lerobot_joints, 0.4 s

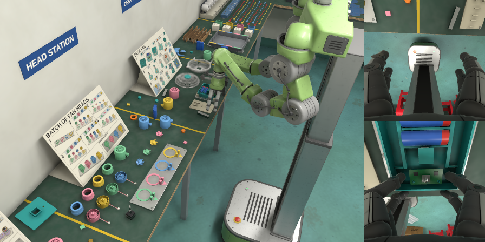R joints 19 -14 60 40 148 102 -141, 465 -329 24, 0 0 -100, 0 -100 0, 72, tips 18 -42 147, 18 46 147, -18 40 146, -18 -41 147. L joints -32 -33 86 58 121 147 -117, 389 6 211, 0 0 -100, 0 -100 0, 126, tips 18 74 147, 18 -74 147, -18 -74 147, -18 74 147. Torso joints 787. Base. Camera 72 1331 1197, 27 -72 -64, -93 -37 3
{"right_j1.pos": 18.8, "right_j2.pos": -14.2, "right_j3.pos": 59.6, "right_j4.pos": 39.8, "right_j5.pos": 148.0, "right_j6.pos": 102.4, "right_j7.pos": -140.7, "right_grip.pos": 57, "right_thumb_x.pos": 18.4, "right_thumb_y.pos": -42.1, "right_thumb_z.pos": 146.7, "right_index_x.pos": 18.4, "right_index_y.pos": 45.9, "right_index_z.pos": 146.7, "right_middle_x.pos": -18.4, "right_middle_y.pos": 40.4, "right_middle_z.pos": 146.2, "right_ring_x.pos": -18.4, "right_ring_y.pos": -41.3, "right_ring_z.pos": 146.6, "left_j1.pos": -32.0, "left_j2.pos": -32.6, "left_j3.pos": 86.5, "left_j4.pos": 58.2, "left_j5.pos": 120.9, "left_j6.pos": 146.7, "left_j7.pos": -117.1, "left_grip.pos": 100, "left_thumb_x.pos": 18.4, "left_thumb_y.pos": 74.0, "left_thumb_z.pos": 146.6, "left_index_x.pos": 18.4, "left_index_y.pos": -74.1, "left_index_z.pos": 146.5, "left_middle_x.pos": -18.4, "left_middle_y.pos": -74.1, "left_middle_z.pos": 146.5, "left_ring_x.pos": -18.4, "left_ring_y.pos": 74.1, "left_ring_z.pos": 146.5, "t1.pos": 786.8, "forward.pos": 0.0, "left.pos": 0.0, "turn_left.pos": 0.0}

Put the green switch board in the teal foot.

{"right_j1.pos": 18.6, "right_j2.pos": -16.5, "right_j3.pos": 64.3, "right_j4.pos": 41.4, "right_j5.pos": 145.3, "right_j6.pos": 108.1, "right_j7.pos": -140.6, "right_grip.pos": 52, "right_thumb_x.pos": 18.4, "right_thumb_y.pos": -40.6, "right_thumb_z.pos": 146.8, "right_index_x.pos": 18.4, "right_index_y.pos": 40.8, "right_index_z.pos": 146.4, "right_middle_x.pos": -18.4, "right_middle_y.pos": 41.4, "right_middle_z.pos": 146.2, "right_ring_x.pos": -18.4, "right_ring_y.pos": -40.0, "right_ring_z.pos": 146.5, "left_j1.pos": -29.0, "left_j2.pos": -30.5, "left_j3.pos": 83.2, "left_j4.pos": 59.1, "left_j5.pos": 121.2, "left_j6.pos": 146.3, "left_j7.pos": -111.4, "left_grip.pos": 85, "left_thumb_x.pos": 18.4, "left_thumb_y.pos": 60.3, "left_thumb_z.pos": 146.7, "left_index_x.pos": 18.4, "left_index_y.pos": -60.2, "left_index_z.pos": 146.8, "left_middle_x.pos": -18.4, "left_middle_y.pos": -60.2, "left_middle_z.pos": 146.8, "left_ring_x.pos": -18.4, "left_ring_y.pos": 60.2, "left_ring_z.pos": 146.8, "t1.pos": 786.8, "forward.pos": 0.0, "left.pos": -0.1, "turn_left.pos": 0.0}
